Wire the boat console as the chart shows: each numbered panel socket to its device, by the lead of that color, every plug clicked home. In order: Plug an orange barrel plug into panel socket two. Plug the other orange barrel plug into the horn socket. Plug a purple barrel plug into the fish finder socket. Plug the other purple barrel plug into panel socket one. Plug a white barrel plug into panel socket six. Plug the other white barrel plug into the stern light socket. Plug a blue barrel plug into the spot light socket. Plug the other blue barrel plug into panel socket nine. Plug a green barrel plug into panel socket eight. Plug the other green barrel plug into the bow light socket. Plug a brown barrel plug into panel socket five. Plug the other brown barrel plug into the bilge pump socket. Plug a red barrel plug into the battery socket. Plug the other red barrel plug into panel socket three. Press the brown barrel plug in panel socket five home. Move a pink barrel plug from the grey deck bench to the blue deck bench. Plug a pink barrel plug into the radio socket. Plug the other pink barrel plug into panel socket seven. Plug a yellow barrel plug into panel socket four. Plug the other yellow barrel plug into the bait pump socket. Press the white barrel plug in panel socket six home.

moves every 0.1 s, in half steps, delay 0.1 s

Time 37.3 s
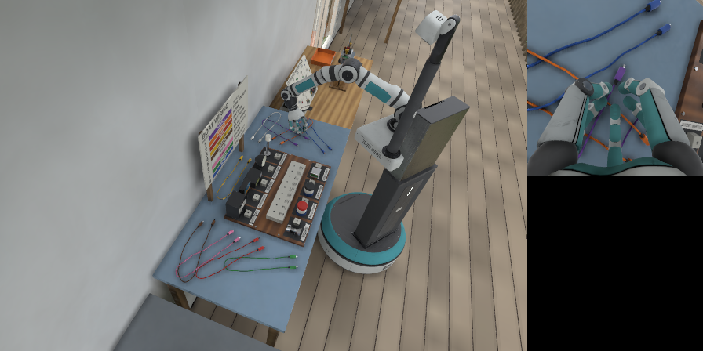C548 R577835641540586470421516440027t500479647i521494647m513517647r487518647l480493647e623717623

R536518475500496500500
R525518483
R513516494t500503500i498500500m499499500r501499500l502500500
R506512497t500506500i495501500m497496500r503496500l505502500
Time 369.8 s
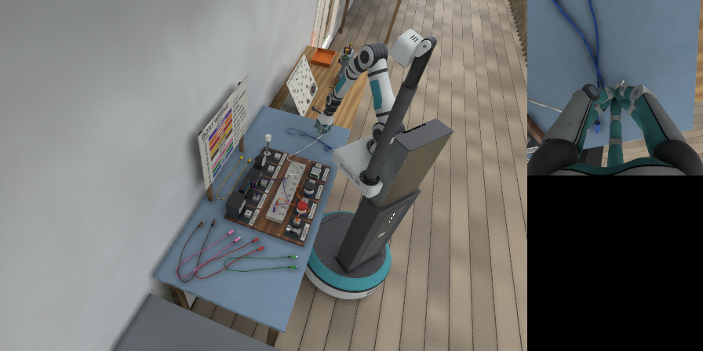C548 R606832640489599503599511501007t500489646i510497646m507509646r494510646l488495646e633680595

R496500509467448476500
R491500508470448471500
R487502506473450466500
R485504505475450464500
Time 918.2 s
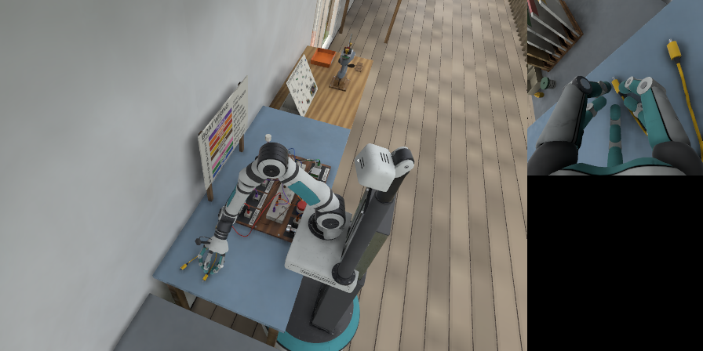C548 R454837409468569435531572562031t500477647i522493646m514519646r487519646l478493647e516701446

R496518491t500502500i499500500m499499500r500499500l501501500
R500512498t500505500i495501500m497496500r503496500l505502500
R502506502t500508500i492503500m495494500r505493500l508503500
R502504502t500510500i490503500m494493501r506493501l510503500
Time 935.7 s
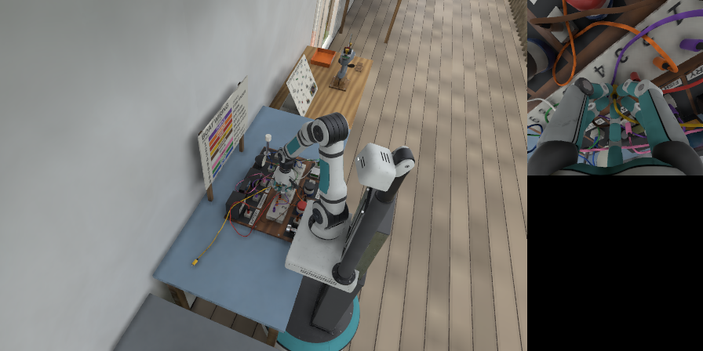C548 R540826518500600500407500537025t500479646i519494646m512517646r488516646l481494646e566679466

R500488500t500502500l501500500
R500482500t500501500i499500500r501499500
R502474500
R502464500
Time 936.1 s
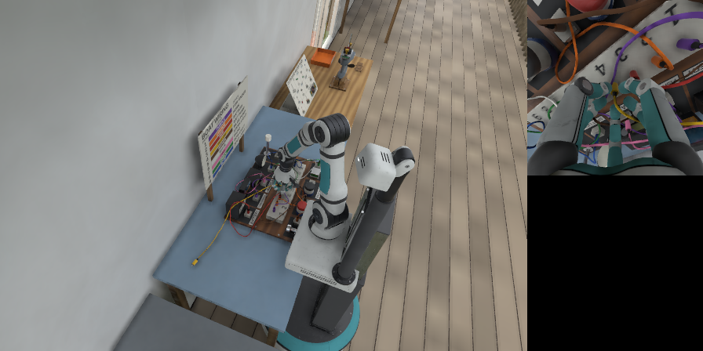C548 R540823518500600500407500537027t500478647i521493647m513518647r487518647l479493647e568678462

R500454500500502502500
R490436502507506507500
R478422500515510514500
R460422483512522522500
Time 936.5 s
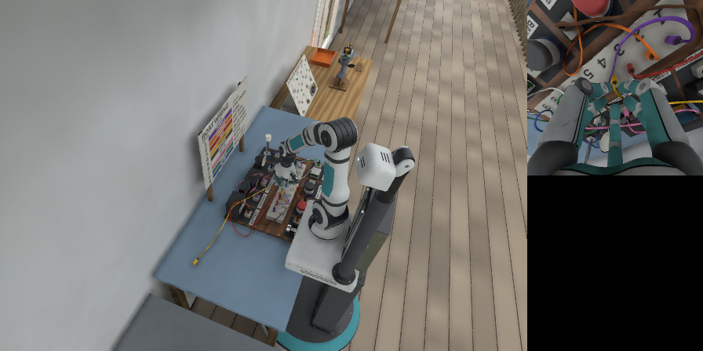C548 R539813518497600503408497539027t500478647i521493647m513518647r488517647l479493647e572676454

R443428468505534530500
R423440457498536531500
R407452448487534531500
R404466444479534530500
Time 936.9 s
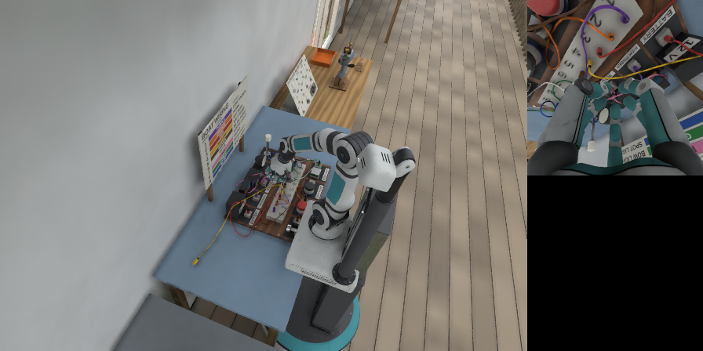C548 R524796510478597510424476560027t500478647i521493647m513518647r488517647l479493647e583675435

R409478446472534527500
R419486444468534524500
R428490442465534521500
R436494437462534517500
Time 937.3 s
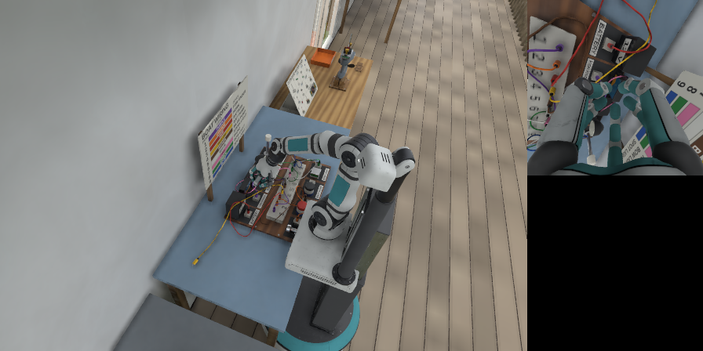C548 R506791499463593501444477580027t500478647i521493647m513518647r488517647l479493647e584675435

R439496432460534515500
R440498430457532512500
R442500429457532508500
R443502433456530506500
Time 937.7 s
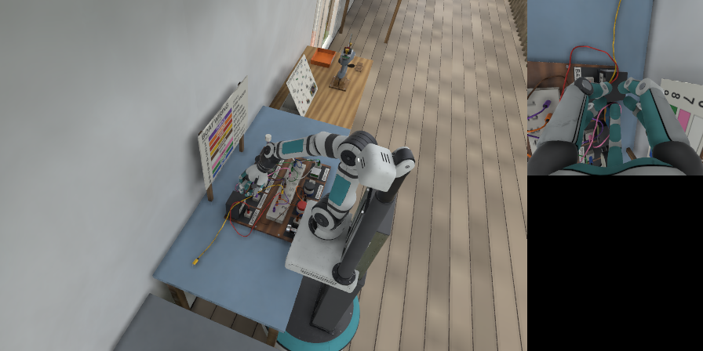C548 R492790484452587486468498595027t500478647i521493647m513518647r488517647l479493647e582675438

R443506435456530502500
R443514435455528498500
R445522433454526494500
R443530431455526490500
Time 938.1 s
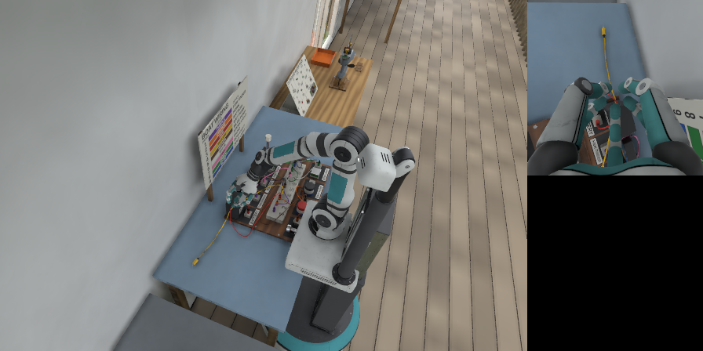C548 R479791468447579471490529595027t500478647i521493647m513518647r488517647l479493647e576675443

R443538433455526488500
R445544435456526484500
R444546439460524483500
R443536443472512489500
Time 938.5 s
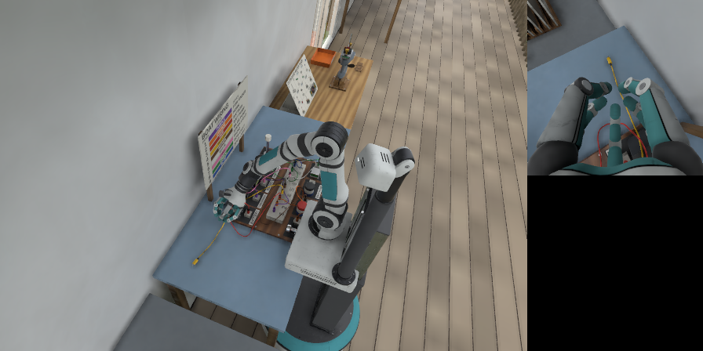C548 R467798453447573456513558580027t500478647i521493647m513518647r488517647l479493647e561677450

R442526448483500495500
R439532446487498494500
R437550446484502491500
R454574462483506485500
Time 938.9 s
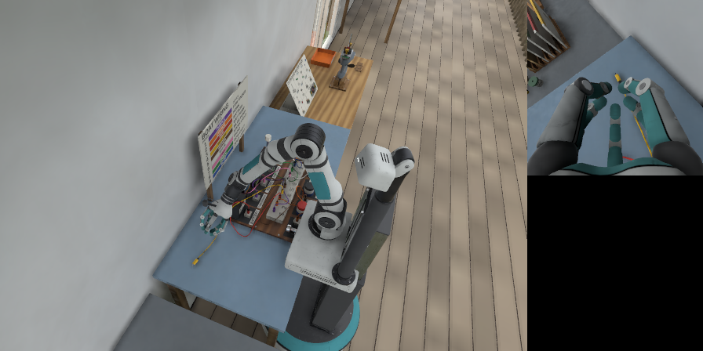C548 R453806440451569447521569570027t500478647i521493647m513518647r488517647l479493647e544683453

R474590478484510481500
R490588490487510482500
R497576496492508487500
R502560500494504491500
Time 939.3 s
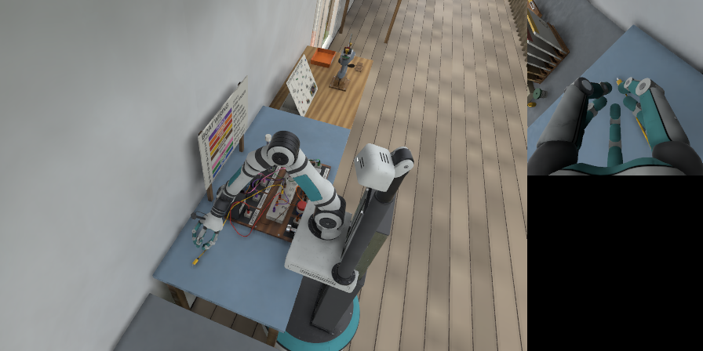C548 R446823434457569442534572560027t500478647i521493647m513518647r488517647l479493647e526694456

R502544500497500494500
R502524502499500496500
hold
hold
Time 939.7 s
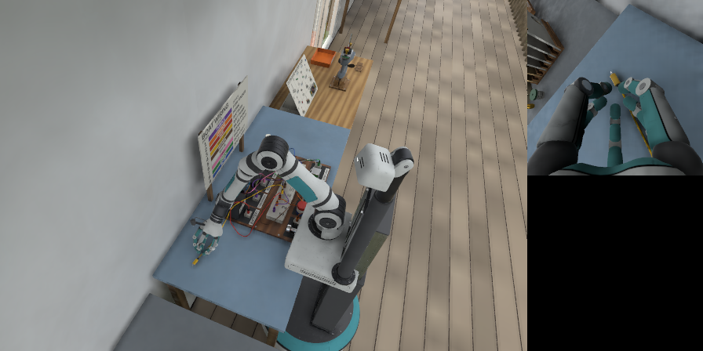C548 R445834433460569440539572557027t500478647i521493647m513518647r488517647l479493647e518701458

hold
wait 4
R504496501
hold
R502498502
